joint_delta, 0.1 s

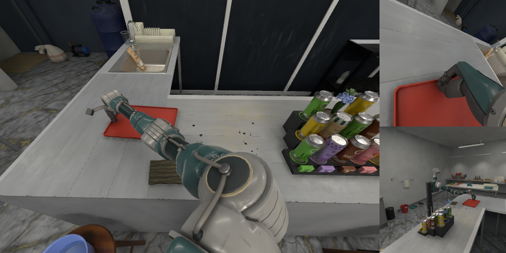R joints 55 22 -11 38 18 -56 6, 753 -369 18, 0 0 -100, 96 -27 0, 0, tips 15 44 123, 23 48 125, 7 49 124, -10 43 56, -22 42 51. Torso joints 781. Base. Head -60 47. Camera 93 -73 602, 34 -59 -74, -87 -50 0

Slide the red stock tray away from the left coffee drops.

R541480492422492536494501t503518492i498491496m498491495r500500500l500500500 B500500500
